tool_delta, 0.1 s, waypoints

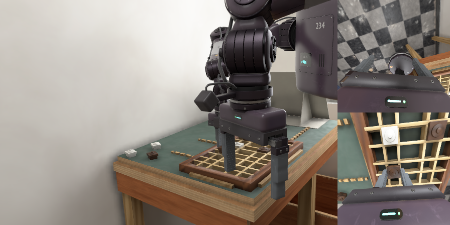R 180 375 1053, 0 100 0, 74 0 -68, 37. L 124 225 469, 0 100 0, -42 0 91, 110. Base. Camera 462, -2 22 98, 100 8 0

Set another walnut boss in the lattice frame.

R500498506500500500491 L500500500500500501500 B500500501
